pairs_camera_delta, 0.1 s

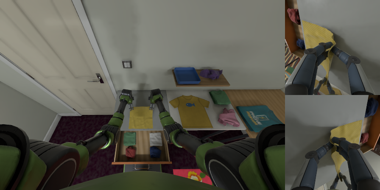R 90 134 980, -11 83 54, -7 54 -84, 0, tips 0 -5 147, 12 7 148, -12 6 147. L -110 137 978, 13 83 55, -10 -54 84, 0, tips 0 5 146, 12 -8 149, -12 -5 147. Base. Head 0 55. Camera 1760, 0 -57 -82

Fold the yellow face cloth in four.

R: position x=+0 y=-1 z=+2 rotation rx=+0.1 ry=+0.0 rz=+0.0 grip=+1 thumb thumb_x=+0 thumb_y=+16 thumb_z=-8 index index_x=+0 index_y=-13 index_z=-6 middle middle_x=+0 middle_y=-12 middle_z=-5 | L: position x=+0 y=-1 z=+2 rotation rx=+0.1 ry=+0.0 rz=+0.0 thumb thumb_x=+0 thumb_y=-15 thumb_z=-8 index index_x=+0 index_y=+15 index_z=-7 middle middle_x=+0 middle_y=+10 middle_z=-5 | base forward=+0 left=+0 turn_left=+0.0
